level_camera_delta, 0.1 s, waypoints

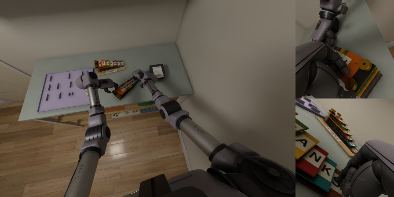R -112 769 493, -27 94 22, -72 -35 60, 0, tips 21 44 80, 20 48 125, 5 43 75, -11 40 66, -27 37 60. L -272 697 336, 0 100 0, -87 0 -49, 31, tips 15 -24 124, 23 -70 125, 5 -70 125, -11 -40 66, -27 -38 59. Base. Head -17 69. Camera 784, 0 93 36, 100 0 0

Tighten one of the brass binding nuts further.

R501504497500499499500t499500501i500500500m500501501r500500500l500500500 L500500499500456500501t500500500i501499500m500500500r500500500l500500500 B500500500 E501500
